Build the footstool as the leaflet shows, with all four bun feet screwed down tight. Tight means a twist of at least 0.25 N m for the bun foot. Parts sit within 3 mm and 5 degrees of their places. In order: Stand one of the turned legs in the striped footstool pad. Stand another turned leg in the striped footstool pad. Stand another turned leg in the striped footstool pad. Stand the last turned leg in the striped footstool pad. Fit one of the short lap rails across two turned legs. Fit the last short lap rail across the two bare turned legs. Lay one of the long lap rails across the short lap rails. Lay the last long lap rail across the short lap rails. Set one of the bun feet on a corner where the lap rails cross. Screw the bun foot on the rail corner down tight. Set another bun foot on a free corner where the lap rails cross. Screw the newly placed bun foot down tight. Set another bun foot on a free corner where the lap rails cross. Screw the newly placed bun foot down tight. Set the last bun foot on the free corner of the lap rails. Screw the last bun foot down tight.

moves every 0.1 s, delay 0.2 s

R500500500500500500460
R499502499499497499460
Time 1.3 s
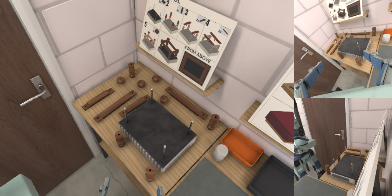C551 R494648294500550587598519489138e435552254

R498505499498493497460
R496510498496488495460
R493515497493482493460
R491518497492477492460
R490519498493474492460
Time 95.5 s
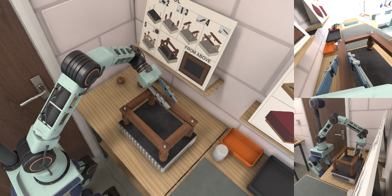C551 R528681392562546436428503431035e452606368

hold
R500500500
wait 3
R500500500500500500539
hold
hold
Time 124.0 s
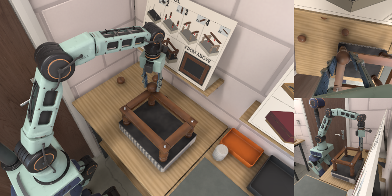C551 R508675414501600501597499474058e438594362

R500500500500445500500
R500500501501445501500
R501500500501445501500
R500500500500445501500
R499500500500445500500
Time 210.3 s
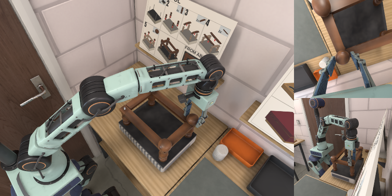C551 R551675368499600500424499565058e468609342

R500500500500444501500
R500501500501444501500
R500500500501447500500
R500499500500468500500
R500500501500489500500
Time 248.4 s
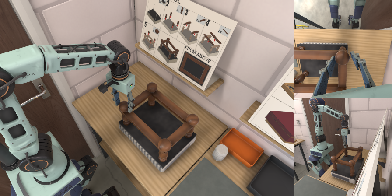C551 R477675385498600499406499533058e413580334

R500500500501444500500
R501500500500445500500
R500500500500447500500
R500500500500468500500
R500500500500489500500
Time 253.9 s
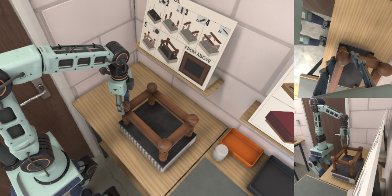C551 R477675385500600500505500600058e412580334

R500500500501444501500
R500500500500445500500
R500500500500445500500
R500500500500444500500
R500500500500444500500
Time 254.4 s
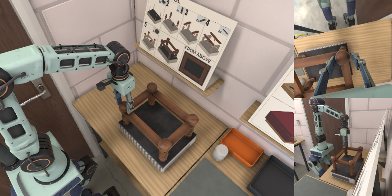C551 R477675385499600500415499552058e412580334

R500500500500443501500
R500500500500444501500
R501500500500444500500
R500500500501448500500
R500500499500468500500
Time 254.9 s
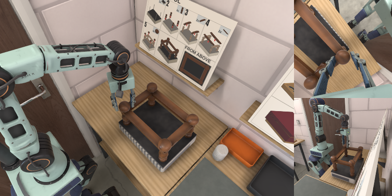C551 R478675385500600499413499450058e412580334

R500500499500489500500
hold
hold
R500500500500512499460
R500500500501526498460
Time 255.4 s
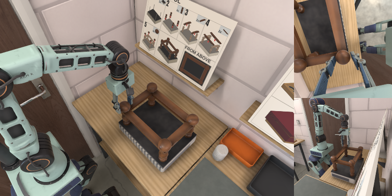C551 R477675385500600499431500428058e412580334

R500500500500540498460
R501500501500551499460
R500500500500555500490
R500500500500556500490
R500500500500556499490
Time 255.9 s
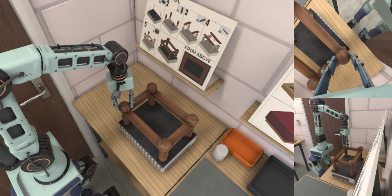C551 R478675385501600499400501508049e411580334

R500500500500556499500
R499500500499555499500
R499500500499556499500
R499500500499557499500
R498500501499556499500
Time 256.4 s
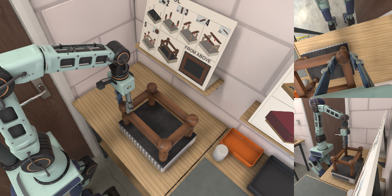C551 R478675385499600499449500586049e412580334

R498500501499555499500
R498500501499556500500
R498500502499555500500
R498500502499556500500
R498500502499556501500
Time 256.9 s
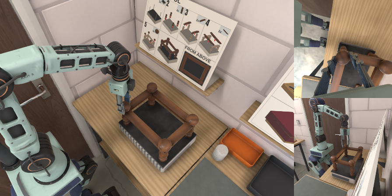C551 R478675385499600500551500586049e412580334

R498500503499556501500
R499500503499556500500
R499500503500555500500
R499500503501556500500
R499500503501552500500
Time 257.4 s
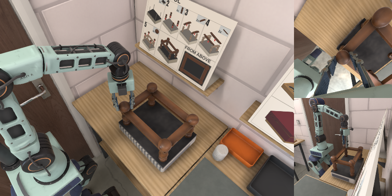C551 R478675385499600501600501497049e412580334

R500500503500533500500
R500500503
hold
R500500503501500499500
hold
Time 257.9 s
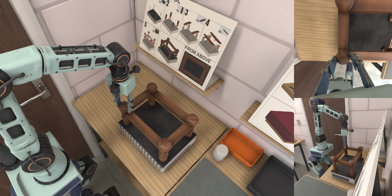C551 R477675385499600501586501449049e411580334

hold
R500500501500500500500
hold
hold
hold
R500500500500500500500
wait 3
R500500500500498500514
R500500502500487499509
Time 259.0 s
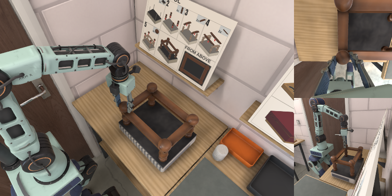C551 R477675385499600501585501448049e411580333

R500500503499475498500
R500500502499461499500
R500500501500450500500
R500500500501446501500
R500500500501445501500
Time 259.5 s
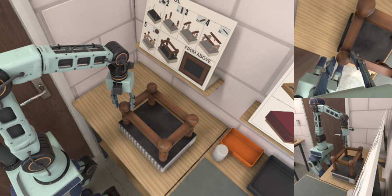C551 R477675385501600500599499512058e411580334

R500500500500443500500
R500500500500443500500
R500500500500444501500
R500500500500445501500
R500500500500444501500
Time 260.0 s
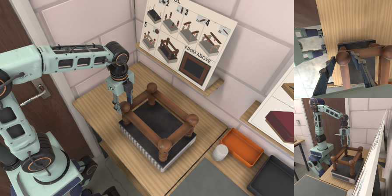C551 R477675385500600501546500589058e411580334

R500500499501444500500
R500500499501444500500
R500500500500444501500
R500500501500444501500
R500500500500444500500
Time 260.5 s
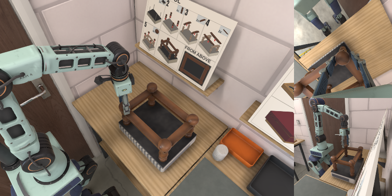C551 R477675385499600500444499583058e412580334

R500499499500443500500
R500500500500444500500
R500501500500444501500
R500500500500444501500
R500500500500444500500
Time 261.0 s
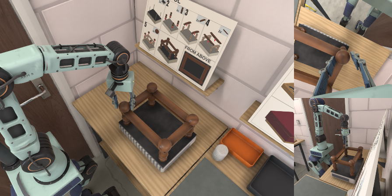C551 R477675385499600499400499491058e412580334

R500500500501448500500
R500500500500468500500
R500500500500489500500
hold
hold
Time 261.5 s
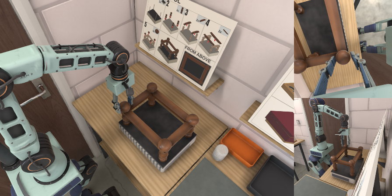C551 R477675385500600499431500428058e412580334

R501500500500512499460
R501500500500526498460
R500500500500540498460
R500500501501550499460
R500500501500555499490
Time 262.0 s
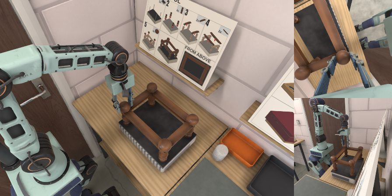C551 R477675385502600499410501457049e411580334

R500500501500556499490
R500500501500556499490
R499500501500556499500
R499500501500556499500
R499500501499556498500
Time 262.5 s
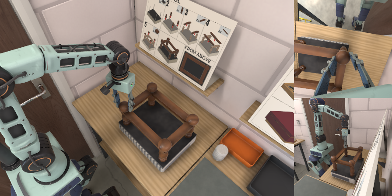C551 R478675385499600498418500558049e412580334

R499500501499557499500
R499500501499555499500
R499500501499556499500
R499500501499556499500
R498500501499556500500
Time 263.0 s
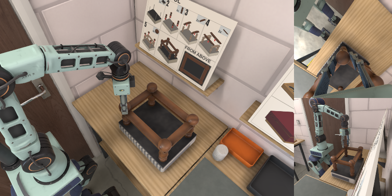C551 R478676385499600499510501599049e412580334

R498500502499557500500
R499500502499556500500
R499500502499555500500
R499500502500555500500
R499500502500556500500
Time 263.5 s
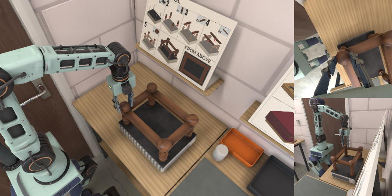C551 R478676385499600500596501529049e412580334

R499500502500556500500
R499500502500552500500
R499500502500532499500
R499500502500511499500
hold
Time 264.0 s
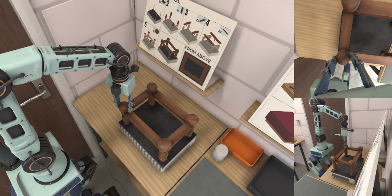C551 R478676385499600502587502450049e411580333

hold
R500500500500500500500
hold
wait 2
R500500502499488499515
R500500502499474498509
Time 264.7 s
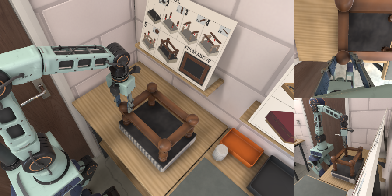C551 R478676385499600502586502449049e411580333

R499500502499460499500
R499500500500450500500
R500500500500445501500
R500500500501444501500
R500500500501444500500
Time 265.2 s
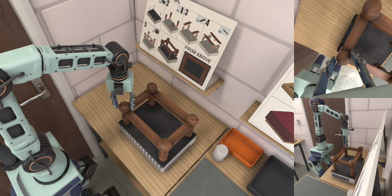C551 R477676385500600500599500513058e411580334

R500500500500445500500
R500500500500444500500
R501500500500444501500
R500500499500444501500
R500500500500443501500
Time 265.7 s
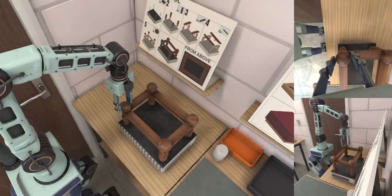C551 R477676385500600501537499593058e411580334

R500500500500443501500
R500500500500444500500
R500500500501444500500
R500500500501444501500
R500500500500445501500
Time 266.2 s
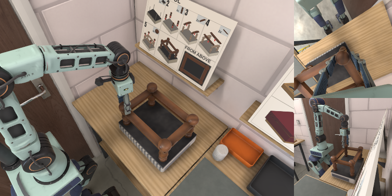C551 R477676385500600500435500576058e412580334

R500500500500444500500
R500500500500444500500
R500500500500443500500
R500500500500444501500
R500500500500449501500
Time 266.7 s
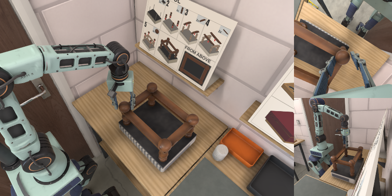C551 R477676385500600499402500480058e412580334

R500500500500468500500
hold
hold
R500500500500500500500
hold
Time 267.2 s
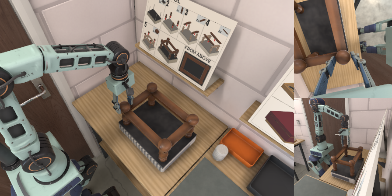C551 R477676385500600499431499428058e412580334

hold
R501500500501512499460
R501500500501526498460
R500500500500540498460
R500500501500550499460
R500500501500555499490
R500500500500556499490
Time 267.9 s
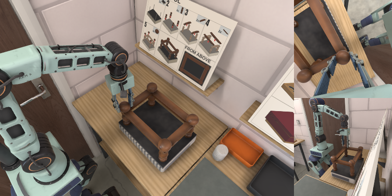C551 R477676385501600499406501466049e411580334

R500500500500556499490
R500500500500556499500
R499500500499557499500
R499500501499556499500
R499500501499556499500
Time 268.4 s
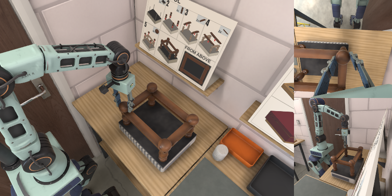C551 R478676385499600499425500566049e412580334

R499500501499556499500
R499500501499555499500
R498500501498555499500
R498500502498556500500
R499500502499555500500
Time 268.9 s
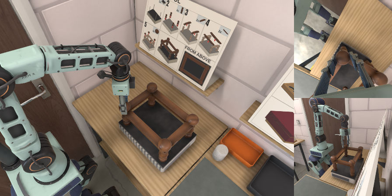C551 R478676385499600500522500598049e412580334

R499500502499556500500
R499500502499556500500
R499500502500556500500
R499500502500555500500
R499500503500555500500
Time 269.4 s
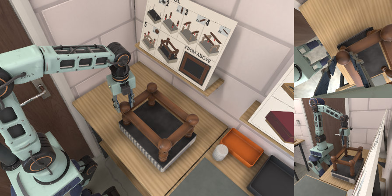C551 R478676385499600500596501528049e412580334

R499500503500552499500
R500500503500532499500
R500500503500511499500
hold
hold
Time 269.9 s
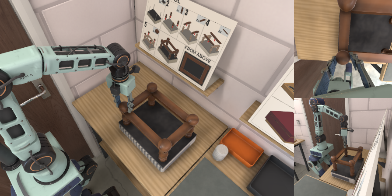C551 R477676385499600502586502449049e411580334

R500500501500500500500
hold
hold
hold
R500500500500500500500
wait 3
R500500500500498500515
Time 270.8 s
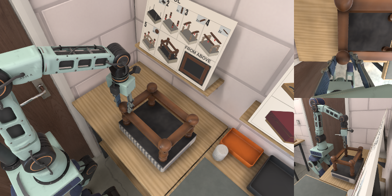C551 R477676385499600502585502448049e411580334

R500500501500487499509
R500500502499475498500
R500500502499461499500
R500500501500450500500
R500500500501445500500
R500500500501444500500
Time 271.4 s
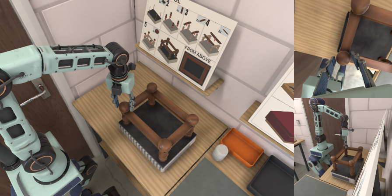C551 R477676385500600500600500492058e411580334

R500500500500444501500
R500500500500444501500
R500500500500443500500
R500500500500443500500
R500500500500445501500
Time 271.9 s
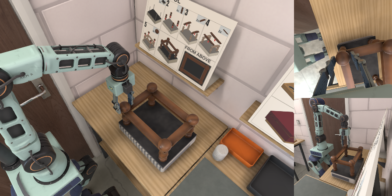C551 R478676385500600501556499583058e411580334

R500500500500444501500
R500500500500445500500
R500500500500444500500
R500500500500444501500
R500500500500445501500
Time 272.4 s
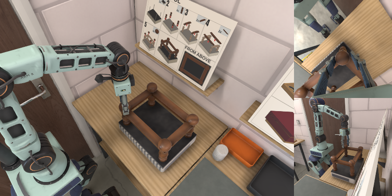C551 R477676385500600500454500589058e412580334

R500500500501444501500
R500500500501444501500
R500500500500444500500
R500500500500444500500
R500500500500444500500
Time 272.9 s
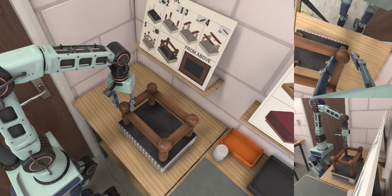C551 R478676385499600500400499503058e412580334

R500500499500448500500
R500500499500468500500
hold
hold
hold
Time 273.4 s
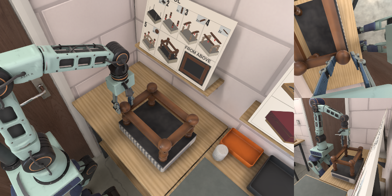C551 R477676385500600499430500429058e412580334

R500499500500512499460
R500499500501526498460
R500500500500540499460
R501500501500550499460
R501500500500555499490
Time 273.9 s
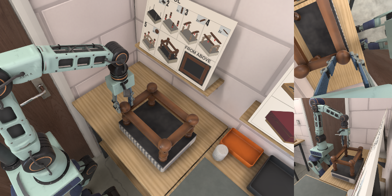C551 R477676385502600500413501450050e411580334

R501500500500556499490
R500500500500557499490
R500500500500556499500
R500500500499555499500
R500500500499555499500
